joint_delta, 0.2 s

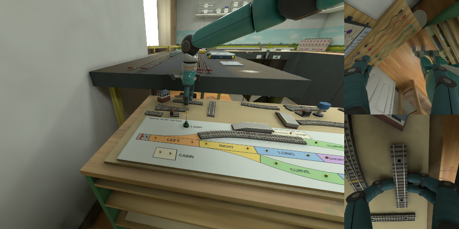R joints 68 71 -73 65 93 -70 68, 519 -484 13, 1 -3 -100, 52 -85 3, 23, tips 0 -22 130, 12 18 131, -12 18 131. L joints 99 116 -60 127 123 -102 124, 272 377 342, 0 0 -100, -9 -100 0, 126, tips 0 75 145, 12 -74 147, -12 -74 147. Torso joints 473. Base. Head -43 30. Camera 174 -62 253, 64 -59 -49, -68 -73 0

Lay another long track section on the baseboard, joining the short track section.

R501501500502500499501496t500503498i500501499m500499499 B500500500 E501500
